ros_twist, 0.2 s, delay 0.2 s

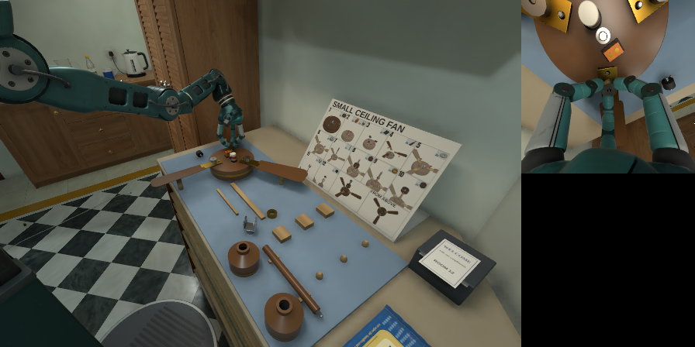R 626 -52 91, -6 2 -100, 9 100 2, 17, tips 0 -16 151, 16 9 151, -14 8 151. Base. Camera -99 -572 566, 72 39 -58, 46 -89 -2

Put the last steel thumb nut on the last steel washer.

twist: {linear: {x: -0.003, y: 0.002, z: -0.001}, angular: {x: 0.01, y: -0.03, z: -0.05}}
gripper: {position: 0.002}
thumb: {thumb_x: 0.000, thumb_y: 0.000, thumb_z: 0.000}
index: {index_x: 0.000, index_y: 0.000, index_z: 0.000}
middle: {middle_x: 0.000, middle_y: 0.000, middle_z: 0.005}
cmd_vel: {linear: {x: 0.000, y: 0.000}, angular: {z: 0.00}}
